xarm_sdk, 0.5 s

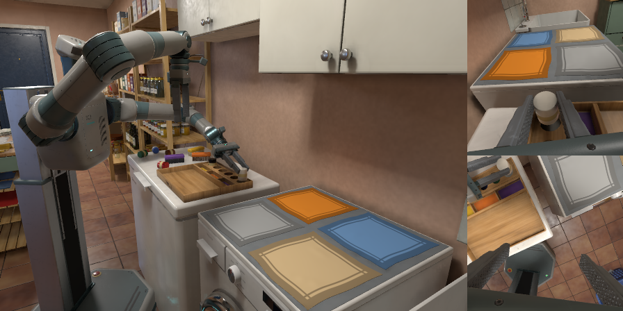R 513 -95 348, 0 0 -100, 0 -100 0, 128. L 730 94 84, 59 -67 -46, -75 -66 1, 41. Base. Camera 771 -1190 505, -6 96 -27, 100 6 0
right.set_servo_cartesian([513.1, -94.9, 347.5, 179.9, 0.1, 0.0])
right.set_gripper_position(850)
left.set_servo_cartesian([730.1, 94.1, 83.6, 179.4, -62.9, -48.0])
left.set_gripper_position(273)
base.move(0.0, 0.0, 0.0)

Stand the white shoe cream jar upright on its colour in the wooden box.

right.set_servo_cartesian([513.4, -94.8, 347.4, 180.0, 0.1, 0.0])
left.set_servo_cartesian([728.6, 94.8, 78.0, 180.2, -63.4, -48.7])
left.set_gripper_position(240)
base.move(0.1, 0.0, 0.0)
